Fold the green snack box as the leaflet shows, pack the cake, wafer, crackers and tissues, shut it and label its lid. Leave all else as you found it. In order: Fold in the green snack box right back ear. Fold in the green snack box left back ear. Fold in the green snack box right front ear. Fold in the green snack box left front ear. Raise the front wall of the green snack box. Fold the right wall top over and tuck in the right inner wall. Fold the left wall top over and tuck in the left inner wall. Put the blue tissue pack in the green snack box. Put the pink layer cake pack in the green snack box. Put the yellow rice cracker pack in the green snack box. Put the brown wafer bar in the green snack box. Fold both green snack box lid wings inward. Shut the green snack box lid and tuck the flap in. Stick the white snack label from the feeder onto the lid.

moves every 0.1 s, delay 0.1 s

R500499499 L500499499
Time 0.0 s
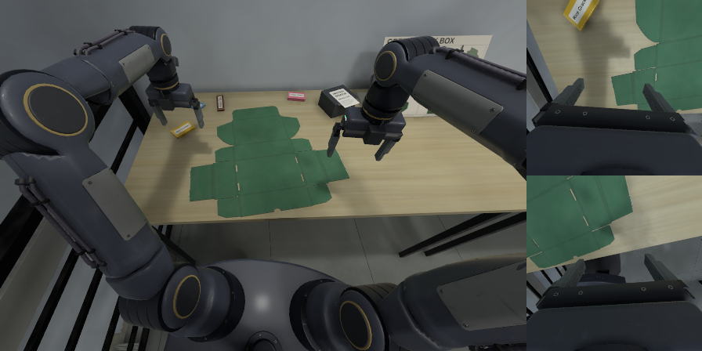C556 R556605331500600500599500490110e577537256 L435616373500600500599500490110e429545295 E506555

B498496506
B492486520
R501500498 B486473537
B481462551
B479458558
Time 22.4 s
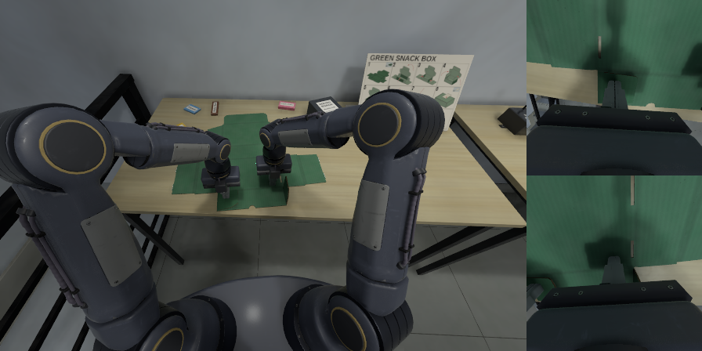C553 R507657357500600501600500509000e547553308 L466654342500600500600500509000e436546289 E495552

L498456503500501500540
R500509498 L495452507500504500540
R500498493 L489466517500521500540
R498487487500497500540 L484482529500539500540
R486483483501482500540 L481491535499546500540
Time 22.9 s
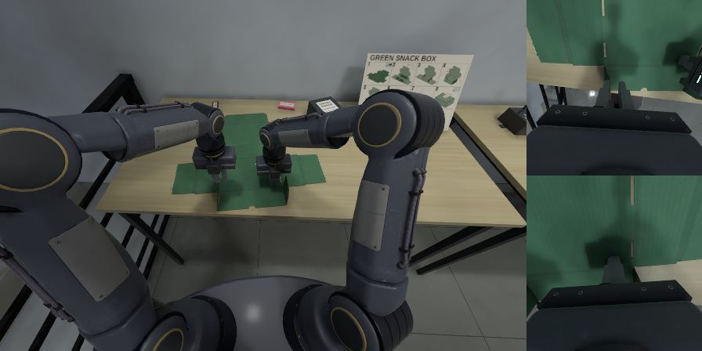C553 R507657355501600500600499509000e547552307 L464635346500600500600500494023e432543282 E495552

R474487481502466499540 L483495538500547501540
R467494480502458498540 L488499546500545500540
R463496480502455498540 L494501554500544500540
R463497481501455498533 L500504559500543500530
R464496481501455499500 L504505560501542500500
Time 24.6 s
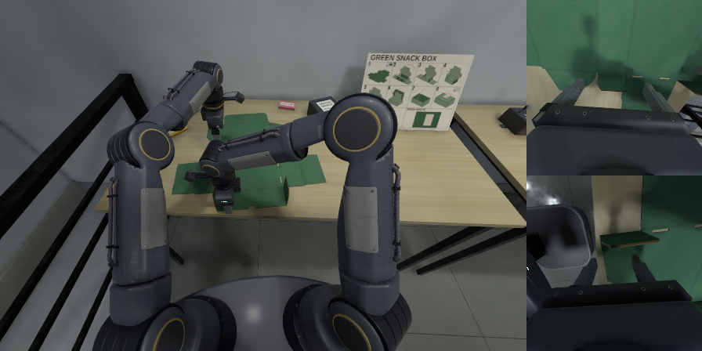C553 R470652334499600508492492599064e535554308 L458635394499600500508500400110e439575318 E495552

hold
R501499499
hold
hold
R500503499 L500513499501500497500
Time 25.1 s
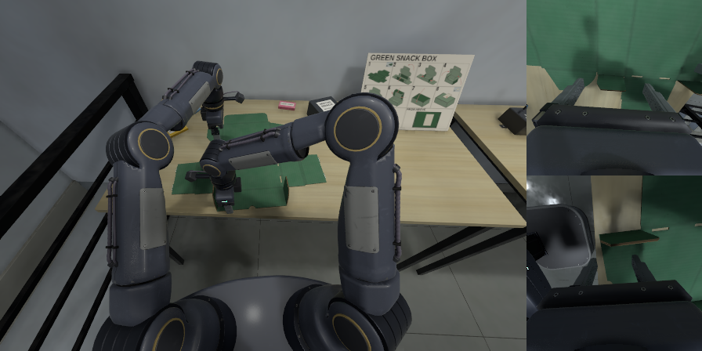C553 R471652334499600508492492599064e535554308 L458635394499600500508500400110e439575318 E495552

R499506499500499500500 L500527498501500494500
R499506499 L499536498501500492500
R500504499 L500539499501500492500
R500504499 L500534499500500494500
R500504500 L500527498500500496500
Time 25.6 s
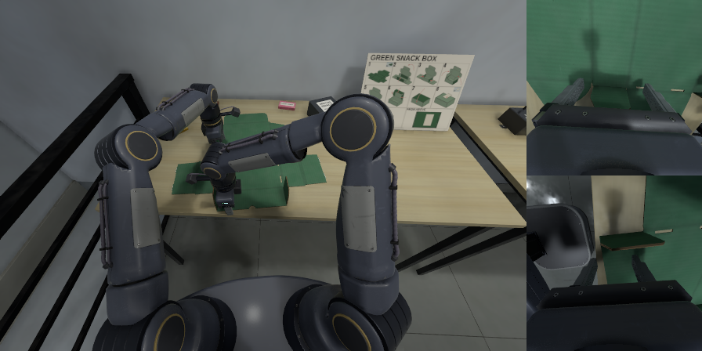C553 R470655334499600508491492599064e534555309 L458653393512599500508499400110e431579319 E495552

R500504500 L500522499
R501503500 L501518499
R501502505 L501517499
R500501510
R499501512
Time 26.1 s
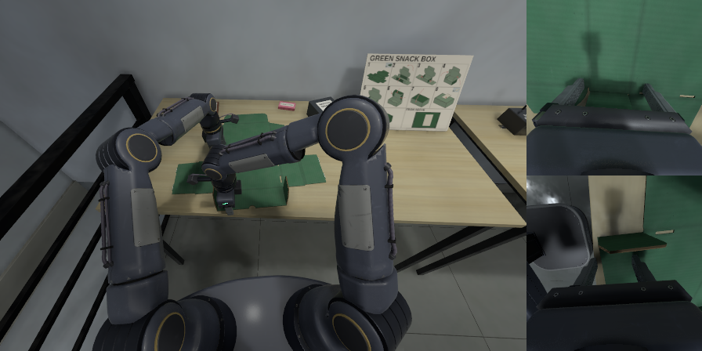C552 R470657337499600508491492599064e533557311 L458657394513599501509500400110e430581320 E495552

R499500511
R499496508
R500491508
R499485509 L501517498
R499480511
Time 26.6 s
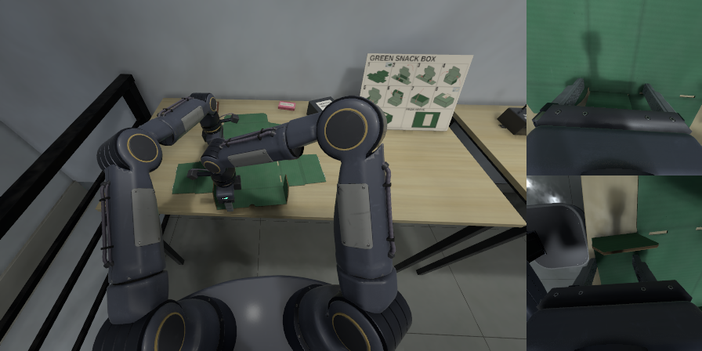C552 R470654339499600506491494599066e534557312 L457657395513599501509500400110e430581321 E495552

R499477515
R498477519
R498480522502501500500
R498484523501501501500
R498489519499500504500
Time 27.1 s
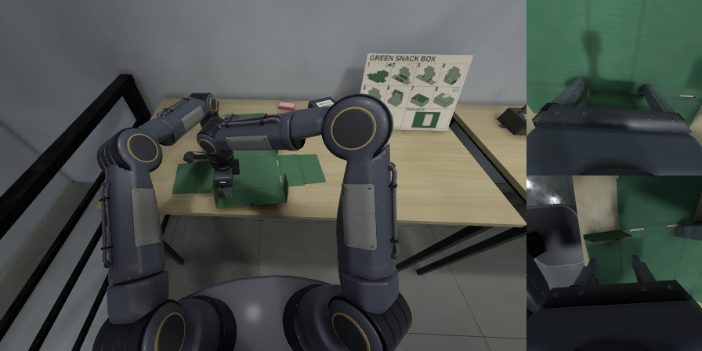C553 R469644347499600506491494599064e535557312 L458657394513599501509500400110e430581320 E495552

R498489518497500508466
R499492516495500513500
R500495512495500517460e530509511
R501497505496499518460
R501498498498499518460
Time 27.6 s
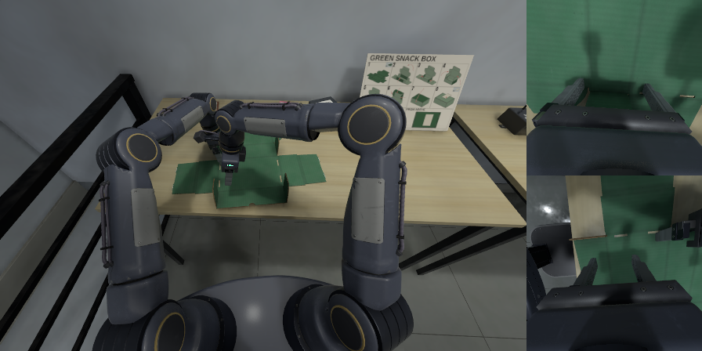C553 R469640354475597498491500600053e547560316 L457657394513599501509500400110e430581320 E495552

R500497493499500518460
R501498491498500516462
R502498492498500515500
R501498493499500514500
R501498496499500508500
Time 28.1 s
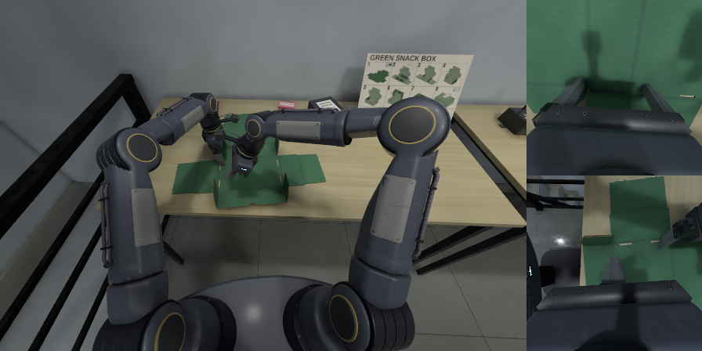C553 R469639350449586496491500600000e561562316 L457657394513599501509500400110e430581320 E495552

hold
hold
R499501499500500500500
hold
R500500500
